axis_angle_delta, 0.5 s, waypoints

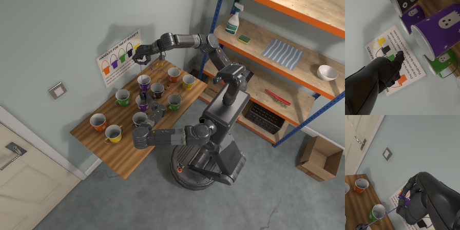R 533 139 1321, 25 18 -95, 78 55 31, 0, tips 18 36 106, 19 54 108, 6 45 62, -10 43 56, -22 42 51. L 565 173 993, 86 50 -12, -50 87 0, 0, tips 54 -100 77, 23 -50 63, 5 -48 61, -12 -47 61, -29 -46 58. Base. Camera -79 730 2143, 26 -45 -85, -80 -60 7

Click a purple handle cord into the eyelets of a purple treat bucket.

right gripper: 0.0; thumb: 0.0 1.3 -0.8; index: 0.3 -1.5 -1.1; middle: 0.0 0.0 0.0; ring: 0.0 0.0 0.0; little: 0.0 0.0 0.0
left position: 0.0 0.0 0.0; gripper: 0.0; thumb: 0.1 0.0 0.0; index: -0.1 0.3 -0.1; middle: 0.0 0.3 0.0; ring: 0.1 0.3 -0.2; little: 0.1 0.3 0.0
base: 0.0 0.0 0.0
